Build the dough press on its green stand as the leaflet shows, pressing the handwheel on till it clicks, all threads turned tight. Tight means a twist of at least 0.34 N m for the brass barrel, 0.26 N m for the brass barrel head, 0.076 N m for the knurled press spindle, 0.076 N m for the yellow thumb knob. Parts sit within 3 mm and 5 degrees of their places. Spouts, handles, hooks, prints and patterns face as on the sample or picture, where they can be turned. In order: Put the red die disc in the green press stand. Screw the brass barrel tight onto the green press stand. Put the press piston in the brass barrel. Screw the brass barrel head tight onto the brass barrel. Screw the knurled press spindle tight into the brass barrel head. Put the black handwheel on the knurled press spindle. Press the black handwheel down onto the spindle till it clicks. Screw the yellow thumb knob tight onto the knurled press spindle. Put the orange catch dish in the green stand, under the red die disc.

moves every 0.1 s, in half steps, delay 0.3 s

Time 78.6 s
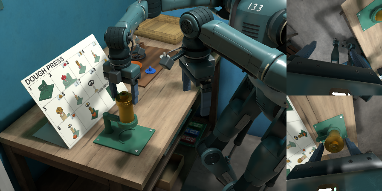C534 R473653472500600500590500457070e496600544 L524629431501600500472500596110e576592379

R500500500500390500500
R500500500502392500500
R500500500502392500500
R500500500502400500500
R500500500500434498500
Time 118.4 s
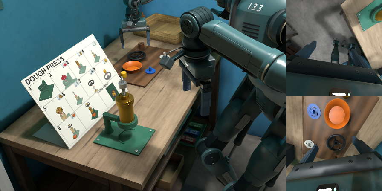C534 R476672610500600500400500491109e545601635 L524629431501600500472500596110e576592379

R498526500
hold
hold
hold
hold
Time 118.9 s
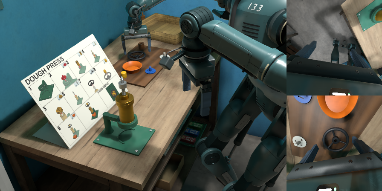C534 R477684617500600500400500490109e545602635 L524629430501600500472500596110e576592379

R500500500
R500502500
R496514502
R492528504
R494534504
R498530502
R500518500
hold
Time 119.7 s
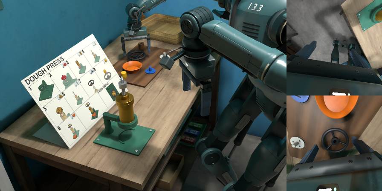C534 R476686617500600500400500490109e543603635 L524629431501600500472500596110e576592379

hold
R500500500502500500460
R500500500502500500460
R500500500500500500460
R500500500500500500460
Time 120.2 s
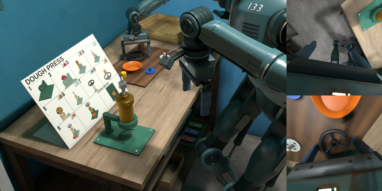C534 R476691617500600500400500491109e542604634 L524629431501600500472500596110e576592379

R500500500500500500490
R500500500500500500490
R500500500500500500490
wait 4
R500480498
R500460492
R498440466498496500500
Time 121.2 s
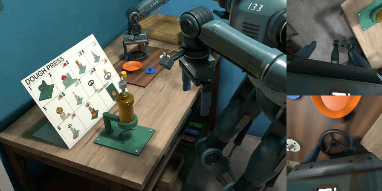C534 R476691618500600500400500491093e542604634 L524629431501600500472500596110e576592379

R499432434498494500500
R495430404500492500500
R496436388500490500500
R496440378500488500500e456500483
R498444378500488500500e446496477
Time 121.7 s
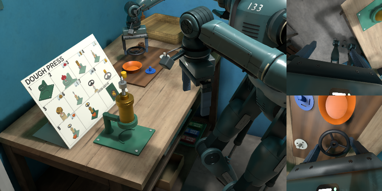C534 R476680611500600500401500488093e544602635 L524629431501600500472500596110e576592379

R498446378498488500500e438494467
R498446376498488498500
R496446376498488500500
R496446374500488500500
R498446376500488500500
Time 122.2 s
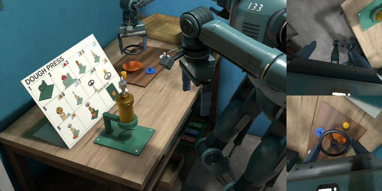C534 R475664581500600500402500478093e532602629 L524630431501600500472500596110e576592379

R498446376500490500500e427482423
R498446378498490500500e431474417
R498446378498488500500
R498446376498488500500
R498444376500488500500
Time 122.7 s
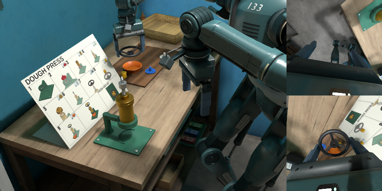C534 R474650549500600501405500468093e513600613 L524629431501600500472501596110e576591379

R498446376500488500500
R498446376500488500500
R498446376498488500500
R498448378498488500500
R498448378498488502500
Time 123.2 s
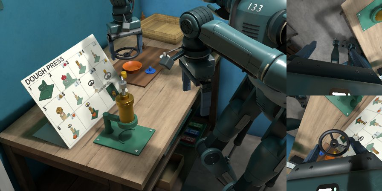C534 R474636517500600501409501458093e498593587 L524629431501600500472501596110e576592379

R498454378500488502500
R498472386500490502500
R499494404500492502500
R497518442
R498532478498498500500
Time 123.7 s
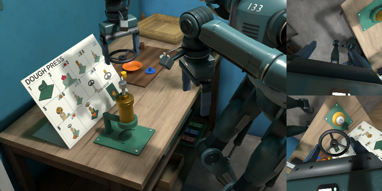C534 R474623485500600500414501449093e495585555 L524629431501600500472501596110e576592379

R498526498
hold
R500502500
hold
hold
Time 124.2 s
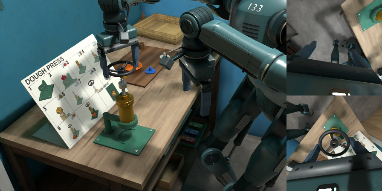C534 R474626471500600500416500445093e498585541 L524629431501600500472501596110e576592379

hold
hold
R498508502
R496516504
R496520504
R498518502
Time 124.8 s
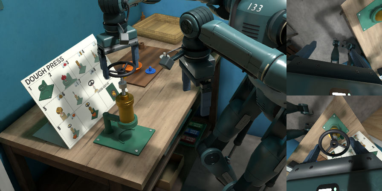C534 R474626471500600500416500445093e498586541 L524629431501600500472500596110e576592379

R500516500
R502516500
R500516500
R500516500
R500514500
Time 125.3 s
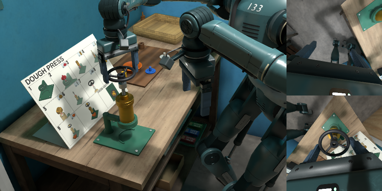C534 R473631472500600500416500446093e497588542 L524629431501600500472500596110e576592379

R500514500
hold
hold
hold
R500512500
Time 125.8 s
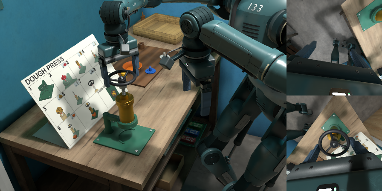C534 R473634472500600500416500446093e497590543 L524629431501600500472500596110e576592379

R500518500
R500522500
R500528500
R500534500
R500538500502498500500
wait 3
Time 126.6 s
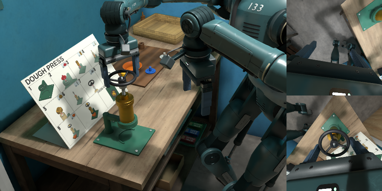C534 R473635472499600499416499446093e497590543 L525629431501600500472500596110e576592379

R500524502
R500518502
R500512502
R500508500502500498517
R500506500
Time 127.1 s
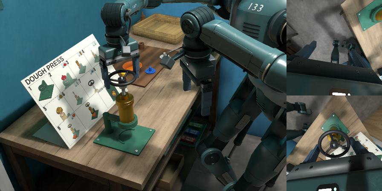C534 R473636472499600499416499445093e497590543 L525629431501600500472500596110e576592379

R500504500
hold
R500496500
R500484500
R500470500
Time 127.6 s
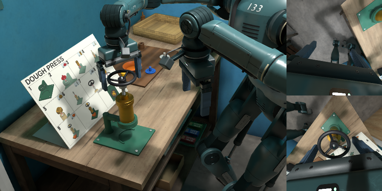C534 R473636472500600500416500445110e497591543 L524629431501600500472500596110e576592379

R500462500
R500464500
R500476500
hold
hold
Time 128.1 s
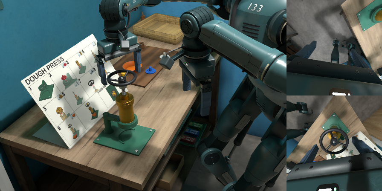C534 R473630472500600500416500445110e497588542 L524629431501600500472500596110e576592379

R500500500500500500460
R500500500500500500460
R500500500500500500460
R500502500500500500460
R500502500500500500460
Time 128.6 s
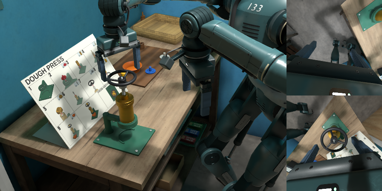C534 R473628472500600500416500445102e498587542 L524629431501600500472500596110e576592379

R500500500500500500460
R500500500500500500460
R500500500500500500460
R500500500500500500461
hold
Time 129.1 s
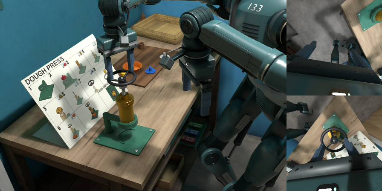C534 R473628472500600500416500445057e498587542 L524629431501600500472500596110e576592379

hold
hold
hold
hold
R500502500
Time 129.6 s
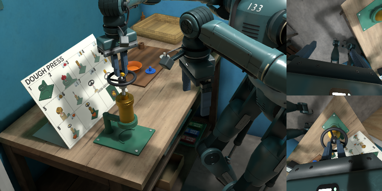C534 R473628472500600500416500445014e498587542 L524629431501600500472500596110e576592379

R500510500
R500520500
R500522500
R500518500
R500514500
R500514500
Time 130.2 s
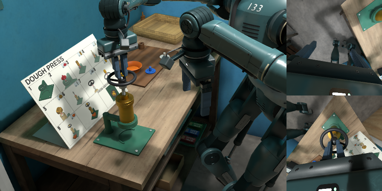C534 R473631472500600500416500445014e497587542 L524629431501600500472500596110e576592379

R498520500
R498526500
R498530500
R498536500
R498542500
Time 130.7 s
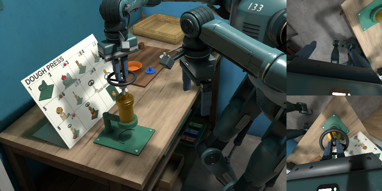C534 R473632472500600500416500445014e497589542 L525629431501600500472500596110e576592379

R498546502
R498552502
R498556502
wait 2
R498540500
R498518500
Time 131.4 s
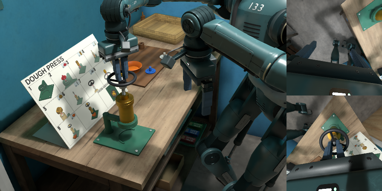C534 R473632472499600499416499445013e497589542 L525629431501600500472500596110e576592379

R498486502
R498454506500502500500
R498434528498508502500
R495444556500514502532
R489476586500520500500
R487502606500526498500
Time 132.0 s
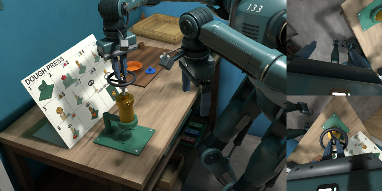C534 R473629472500600500416501445014e497587542 L524630430501600500472500596110e576592379

R488522620500530498500
R488530624500530500500
R486538624500530500500
R486540622500530500500
R486540622500530498500
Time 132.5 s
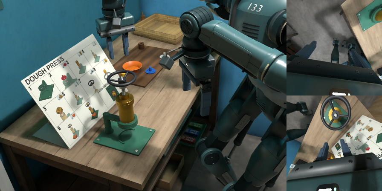C534 R470624494500600500407500462043e495585564 L524629431501600500472500596110e576592379

R488540622502530498500
R486540622502530500500
R486540622502530500500
R488540622500530500500e551514585
R488542622500530500500
